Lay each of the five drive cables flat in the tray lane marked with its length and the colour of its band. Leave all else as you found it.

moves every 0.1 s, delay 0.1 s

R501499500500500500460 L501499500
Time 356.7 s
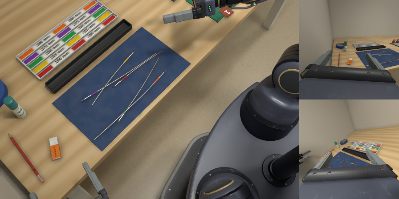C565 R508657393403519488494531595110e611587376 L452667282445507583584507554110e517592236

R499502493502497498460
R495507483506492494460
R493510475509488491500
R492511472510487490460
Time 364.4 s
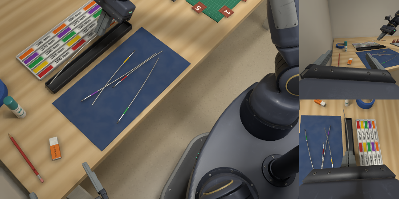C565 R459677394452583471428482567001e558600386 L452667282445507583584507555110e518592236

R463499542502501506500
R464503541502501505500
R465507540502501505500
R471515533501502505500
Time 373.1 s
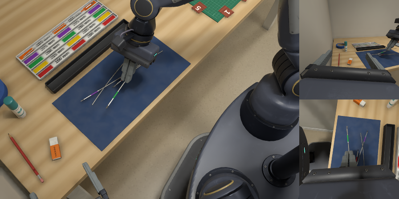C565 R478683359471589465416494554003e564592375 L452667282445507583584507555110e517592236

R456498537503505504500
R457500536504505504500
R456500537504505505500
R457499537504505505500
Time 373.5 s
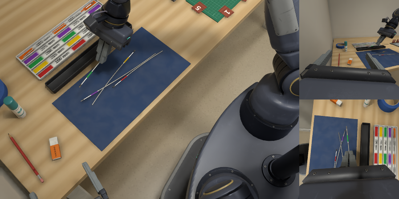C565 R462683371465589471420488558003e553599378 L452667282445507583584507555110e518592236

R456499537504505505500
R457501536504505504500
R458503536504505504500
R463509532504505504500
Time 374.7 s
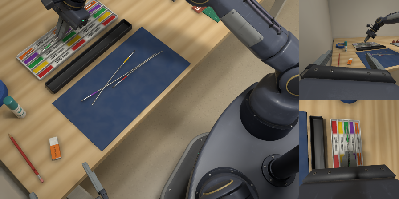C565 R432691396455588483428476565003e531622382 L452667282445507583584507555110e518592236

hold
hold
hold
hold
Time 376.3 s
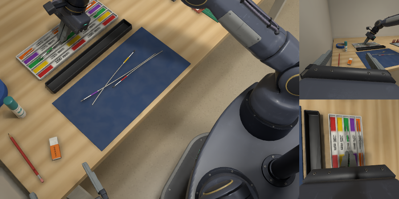C565 R431697397455588483428476565007e530625383 L452667282445507583584507555110e518592236

hold
hold
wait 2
R503484498499501500500
R507469493498502499503
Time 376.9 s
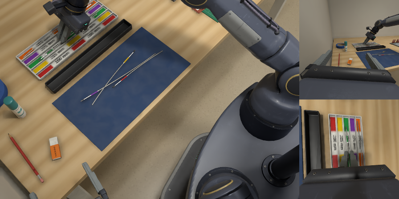C565 R431695396455588482428477566007e530624383 L452667282445507583584507555110e518592236

R518466483497503498500
R528476473496504497500
R535486465495505497500
R536494463494505496500
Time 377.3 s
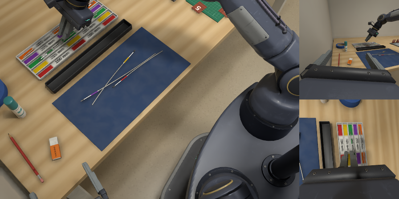C565 R441684387457588480431482571009e539610378 L452667282445507583584507554110e518592236

R537499463494505496500
R537499464495505496500
R538500463495505497500
R537502463494505497500
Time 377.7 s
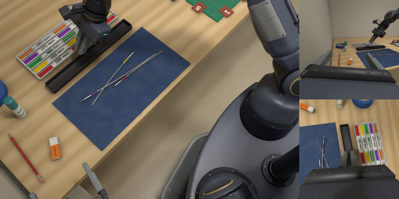C565 R456684371460588477436491576009e550599373 L452667282445507583584507554110e517592236

R533507467494504497500
R529511471495504497500
R522514478497503497500
R516514484
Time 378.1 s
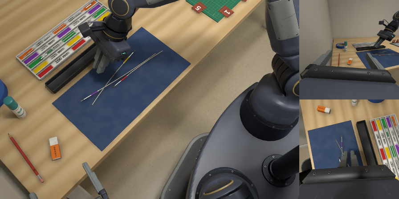C565 R467688359462588473441499580009e556595370 L452667282445507583584507554110e517592236

R509510492499500499500
R504504498
hold
R501500500
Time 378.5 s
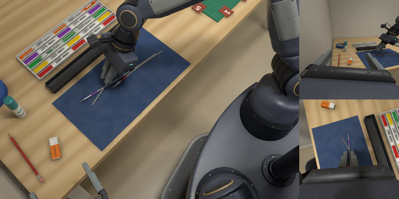C565 R469691357462588472441500580009e556595370 L452667282445507583584507554110e517592236

hold
hold
R501510500
R501519500
R502520500
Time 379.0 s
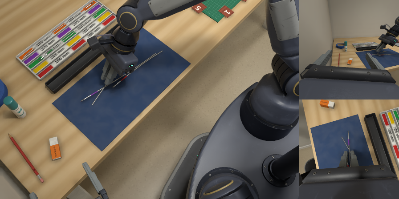C565 R469695357463588472441500580009e554596371 L452667282445507583584507555110e517592236

R501513500
R501507501
hold
hold
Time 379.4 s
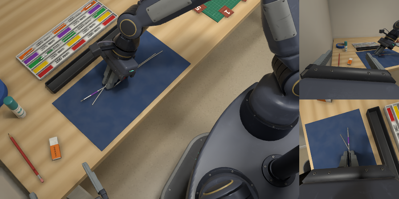C565 R469699357462588472441500580009e552597372 L452667282445507583584507555110e517592236

R501499500500500500497
hold
hold
hold
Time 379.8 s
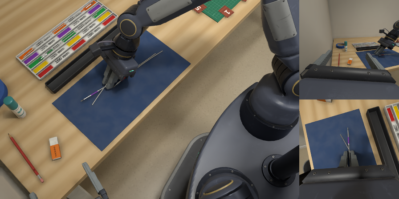C565 R469699357462588472441500580009e552597372 L452667282445507583584507554110e517592236

hold
hold
hold
hold
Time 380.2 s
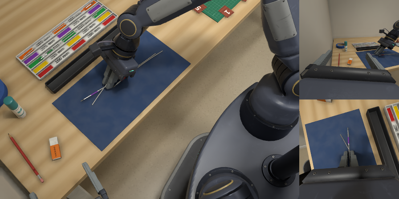C565 R469699357462588472441500580003e552597372 L452667282445507583584507554110e517592236

hold
hold
R501488501500500500497
R500476502
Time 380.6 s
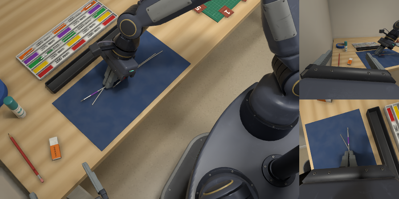C565 R469696357463588472441500580002e553597371 L452667282445507583584507554110e517592236

R496463505503499502500
R490459510505497503500
R478466520507496504500
R468479529508495504507
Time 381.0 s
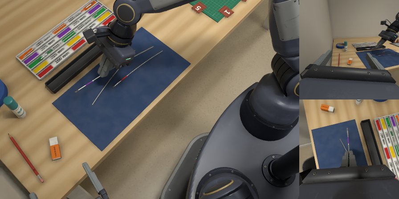C565 R463682363460589477437492577002e557594369 L452667282445507583584507555110e517592236

R462492535509495504500
R460497536509495504500
R459499537509495505507
R460499536508495505500
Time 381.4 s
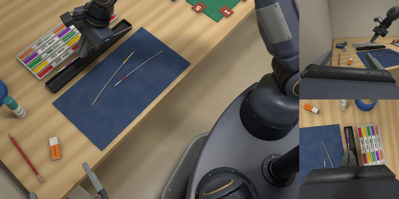C565 R448681376457589484433481572003e545602371 L452667282445507583584507555110e518592236

R460501537508495505500
R461504536509495505500
R465510531508496504500
R471515526507496504500
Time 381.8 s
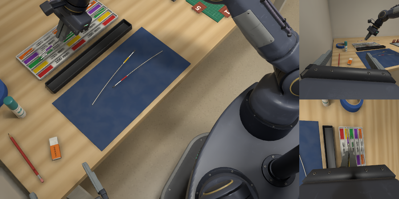C565 R432683390453588491430469564003e533615374 L452667282445507583584507555110e518592236

R479517519505498503500
R486515513502499502500
R493510508
hold
